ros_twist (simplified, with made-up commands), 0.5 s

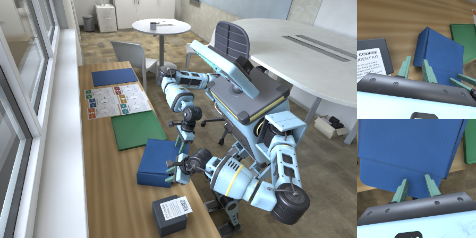R 423 7 107, 26 0 -97, -1 -100 0, 44. L 541 187 142, 40 -46 -79, -42 -86 29, 30. Base. Camera 760 774 899, -31 -74 -59, -93 36 5

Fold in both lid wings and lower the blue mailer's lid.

right_twist: {linear: {x: 0.006, y: 0.001, z: -0.028}, angular: {x: -0.03, y: -0.24, z: 0.01}}
right_gripper: {position: 0.044}
left_twist: {linear: {x: 0.034, y: 0.003, z: -0.003}, angular: {x: -0.10, y: 0.21, z: -0.29}}
left_gripper: {position: 0.030}
cmd_vel: {linear: {x: 0.000, y: 0.000}, angular: {z: 0.000}}
